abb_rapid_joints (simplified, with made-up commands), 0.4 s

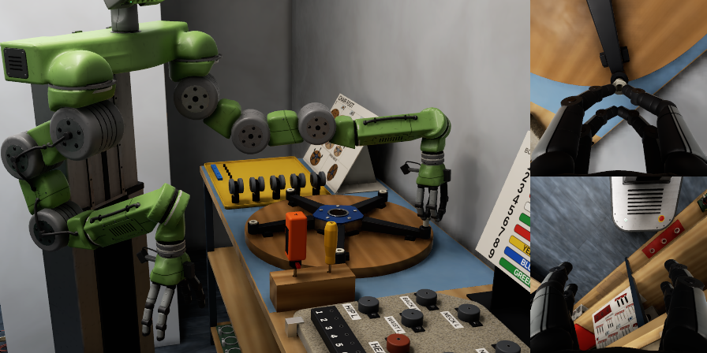R joints -5 -66 69 111 118 151 33, 267 -180 52, 0 0 -100, 0 100 0, 126, tips 18 -74 147, 18 74 147, -18 74 147, -18 -74 147. L joints 31 54 30 11 39 -112 -92, 626 508 107, 6 -1 -100, 15 99 0, 8, tips 18 12 146, 18 -12 146, -18 -6 146, -18 4 146. Torso joints 663. Base. Camera 1048 -1172 782, -46 83 -32, 87 49 -1
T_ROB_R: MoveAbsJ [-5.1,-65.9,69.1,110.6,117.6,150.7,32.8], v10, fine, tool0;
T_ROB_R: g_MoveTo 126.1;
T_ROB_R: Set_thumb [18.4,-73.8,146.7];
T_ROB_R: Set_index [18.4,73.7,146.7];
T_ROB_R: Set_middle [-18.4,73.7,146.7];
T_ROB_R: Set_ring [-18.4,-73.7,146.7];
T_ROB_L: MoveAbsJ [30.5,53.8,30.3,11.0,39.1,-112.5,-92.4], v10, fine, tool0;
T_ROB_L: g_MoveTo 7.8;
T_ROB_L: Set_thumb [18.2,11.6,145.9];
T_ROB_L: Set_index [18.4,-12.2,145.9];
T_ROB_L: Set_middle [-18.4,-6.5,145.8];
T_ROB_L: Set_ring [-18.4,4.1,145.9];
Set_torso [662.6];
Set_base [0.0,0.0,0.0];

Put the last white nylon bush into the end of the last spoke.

T_ROB_L: MoveAbsJ [31.0,55.7,28.0,10.3,39.8,-112.3,-92.8], v30, fine, tool0;
T_ROB_L: g_MoveTo 0.0;
T_ROB_L: Set_thumb [18.0,0.3,140.7];
T_ROB_L: Set_index [18.4,5.5,137.9];
T_ROB_L: Set_middle [-18.4,11.5,136.8];
T_ROB_L: Set_ring [-18.4,-13.6,136.8];
Set_base [0.2,-0.1,0.0];
